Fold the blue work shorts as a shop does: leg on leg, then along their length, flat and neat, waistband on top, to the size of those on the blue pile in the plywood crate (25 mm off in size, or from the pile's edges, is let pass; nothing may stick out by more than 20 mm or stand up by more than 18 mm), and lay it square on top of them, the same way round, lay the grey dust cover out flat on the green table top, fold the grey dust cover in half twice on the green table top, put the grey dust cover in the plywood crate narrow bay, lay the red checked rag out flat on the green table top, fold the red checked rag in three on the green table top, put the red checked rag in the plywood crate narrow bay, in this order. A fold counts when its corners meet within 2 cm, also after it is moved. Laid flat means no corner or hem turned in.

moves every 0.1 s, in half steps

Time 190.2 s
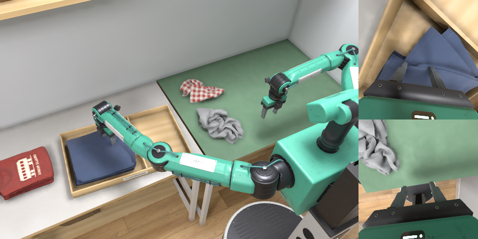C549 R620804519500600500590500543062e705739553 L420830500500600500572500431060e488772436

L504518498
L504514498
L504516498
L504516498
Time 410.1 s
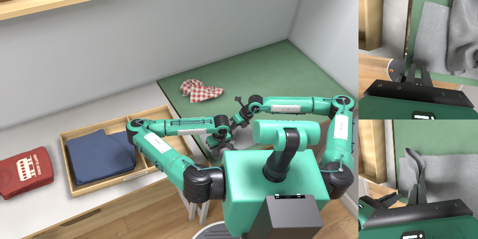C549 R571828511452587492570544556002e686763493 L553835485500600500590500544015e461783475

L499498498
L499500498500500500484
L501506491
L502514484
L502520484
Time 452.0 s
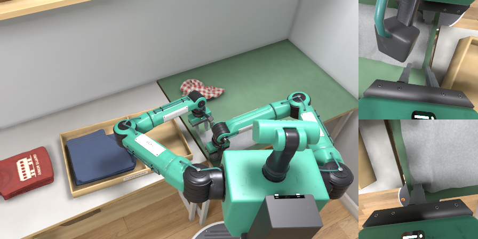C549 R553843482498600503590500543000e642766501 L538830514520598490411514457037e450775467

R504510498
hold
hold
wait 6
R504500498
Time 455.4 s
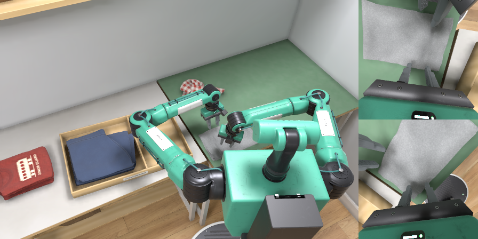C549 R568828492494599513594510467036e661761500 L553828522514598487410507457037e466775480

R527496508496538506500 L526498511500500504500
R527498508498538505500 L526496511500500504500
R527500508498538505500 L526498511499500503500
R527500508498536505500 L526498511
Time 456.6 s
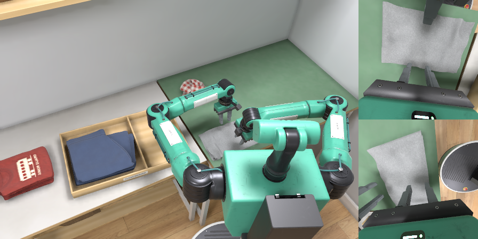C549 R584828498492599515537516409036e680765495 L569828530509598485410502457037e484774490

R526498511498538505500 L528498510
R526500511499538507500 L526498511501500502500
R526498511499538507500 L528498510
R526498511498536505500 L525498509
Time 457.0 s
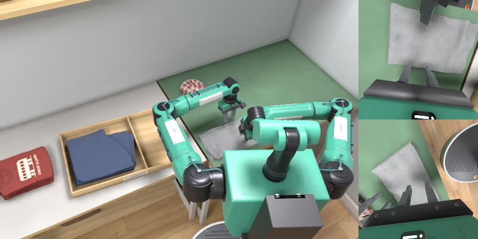C549 R590828501492599515510516402036e686767492 L574828532508599485410500457037e491774493

R526498511498536505500 L525498509500500500500
R527500513498538505503 L525500509
R525500513498538505500 L527500508
R525500513498538505500 L527500508500500500503
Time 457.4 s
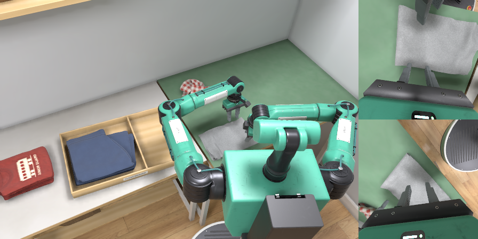C549 R595828504492599515482514403039e691769490 L580828535508598484410500457037e497774494

R524500512499538507500 L527500508
R524502512499538507500 L525502509500500500504
R525504513498538505500 L527502508
R525502513496536506503e519502488 L527502508
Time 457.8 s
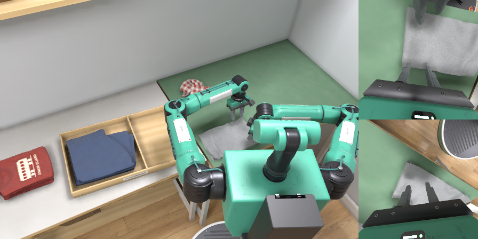C549 R600829507492598516456511411039e696771487 L586829537508598484410500457041e503774496

R525502513496536506500 L527504508
R525502513498538505500 L527504508
R525504513498538505500 L527504508500500500503
R523504514498536505503 L526504506500500500504e534498503
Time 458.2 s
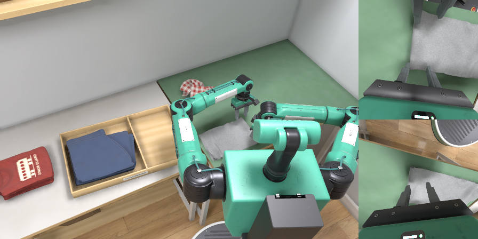C549 R606830510492598516433507426042e701772484 L592830539507598484410500457044e510775497

R523506514498536505500 L526504506e534496503
R523504514498536505500 L526502506
R521504513498534505500 L524504505
R518504512498530505500 L521504504
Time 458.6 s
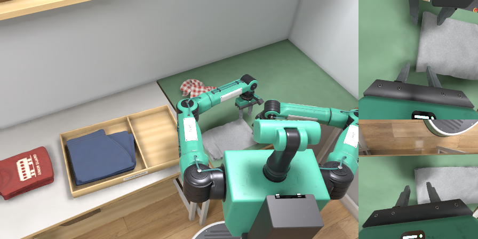C549 R611831513493598516416502446045e704774481 L597831541507598484410500457045e517774497

R514502507498522505500 L515502505
R509500505499516503500 L512500502
hold
R500498500
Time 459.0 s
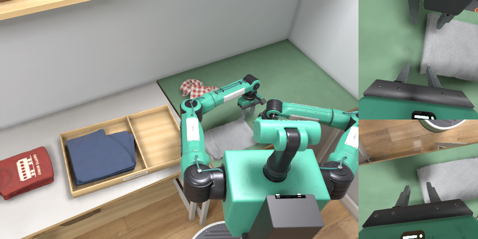C549 R613832515492598515410500457045e706775480 L600832542507598484410500457045e520775497

hold
hold
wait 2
R497498497
R494498496 L495498498
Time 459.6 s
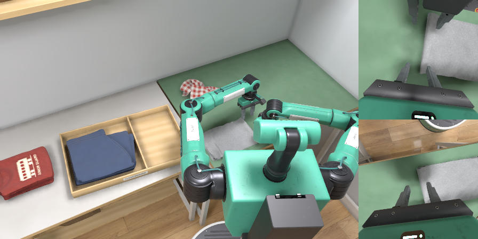C549 R613832515492598516410500456045e706775480 L600832542507598484410500457045e520775497

hold
hold
L499498498
hold
R497502497 L497502497
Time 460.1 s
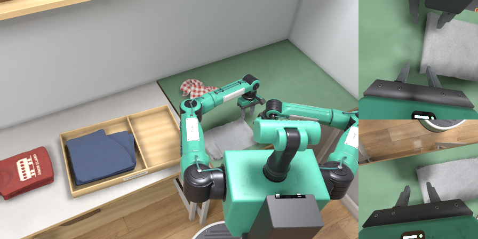C549 R613832515492598516410500456045e706775480 L600832542507598484410500457045e520775497

R494508496 L493508494
R490516496 L491516493
R487526495 L488526492
R489530494 L491530493
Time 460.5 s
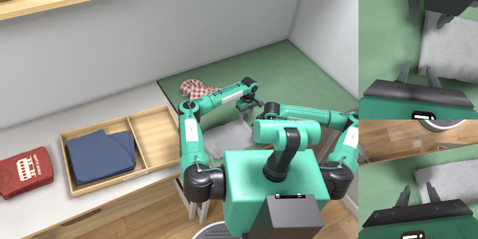C549 R611835514492598516410500456045e704777481 L598836541507598484410500457045e518777497

R493530494 L493526494
R497524497 L497518497
R499518498 L499512498
R499510498 L499508498
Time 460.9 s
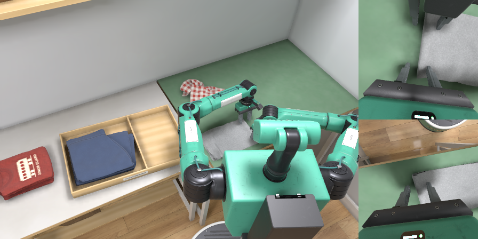C549 R611841514492599515410500456045e703780480 L598841540507598484410500457045e517779496

hold
hold
hold
R499504498 L499504498
R499510498500500500494 L499510498500500500495
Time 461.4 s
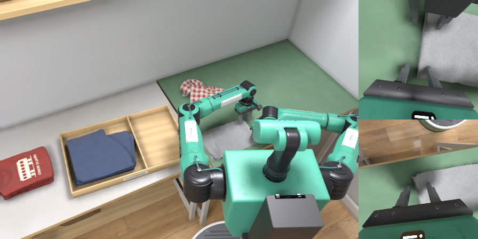C549 R611842514492598516410500456045e704780480 L598842541507598484410500457045e518780496

R497508497e494502502 L496510495
R494504496500500500493e493496505 L493502494502500499493
R491504495 L491502495
R491504495500500500494 L492502497500500500494
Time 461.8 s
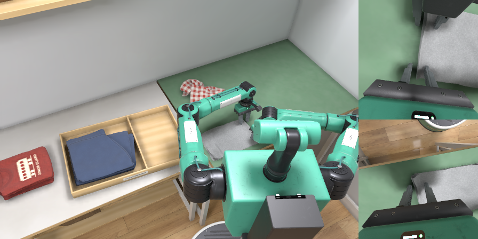C549 R609843513492598516410499456027e703780481 L597842540507599485410500457027e517780496

R491504495 L491502495
R491504495499500498493 L491502495500500500493
R491504493 L490502496
R491504493500500500493 L490502496500500500494
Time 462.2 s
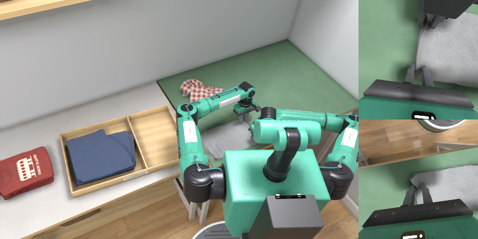C549 R609843513492599515410500457014e702780481 L596842539507599484410500457014e515780496

R489504494 L490502496
R489504494500500500495 L490502496500498500495
R488504492 L489502494
R488504492 L487502495500500500495
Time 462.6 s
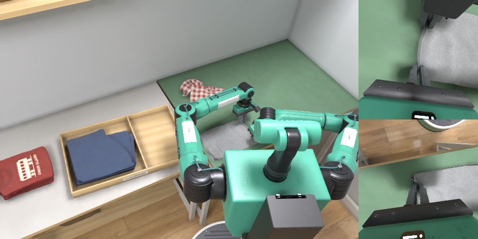C549 R607843512492598516410500457009e701780482 L595842539507599485410500456003e513781496

R488504492 L487502495
R488504492 L488502496
hold
hold
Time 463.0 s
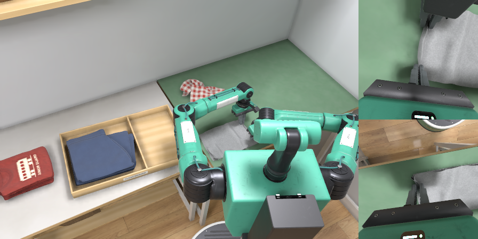C549 R606843512492598516410500457009e700780483 L593842538508598484410500457003e512781496

L495502498500500500500
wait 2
R496496495 L495496498
R496490495 L495492498e501492502
R497490497500500500495 Le503490503
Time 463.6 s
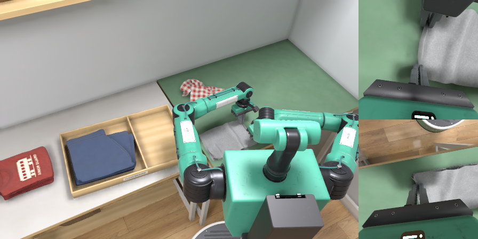C549 R606842512492598516410500457006e700780483 L593842538507598484410500457003e511780496

R498492496 L499492498
R497488497 L498488496
R494480496 L494480496
R486468493 L486468493
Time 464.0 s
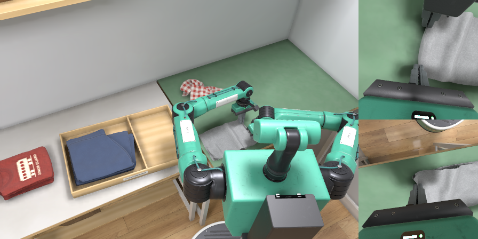C549 R605839511492598516410500457002e700779483 L592839538507598484410500457003e511778496

R480458489 L478458489
R475452487 L476452488
R475454487 L476456488
R481466491 L480466489
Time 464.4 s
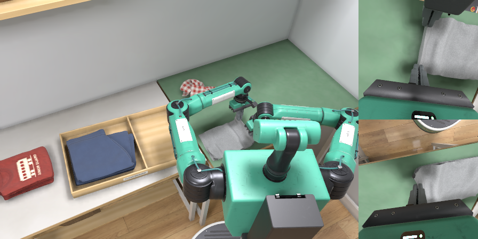C549 R601830509492598516410500457002e697776486 L588830536507599485410500457003e505775496

R488480492 L488478492
R494490496 L494488496
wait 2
L499500498
hold
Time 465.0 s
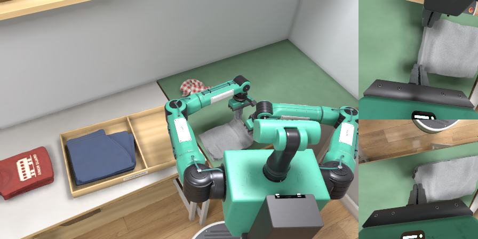C549 R600828509492598516410500457002e695775487 L587828535507598484410500457003e503774496

hold
hold
L499500498
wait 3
R494488496 L494486496
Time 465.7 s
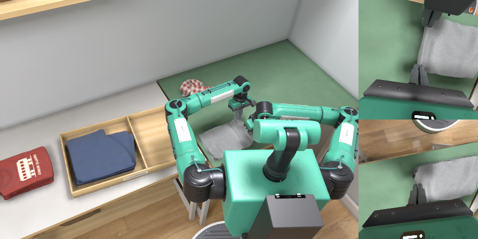C549 R600828509492598516410500457002e695775487 L587828535507598484410500457003e503774496

R488474492 L489474494
R480458489 L480458489
R474448485 L474448485e476470499
R470440484 L470440486
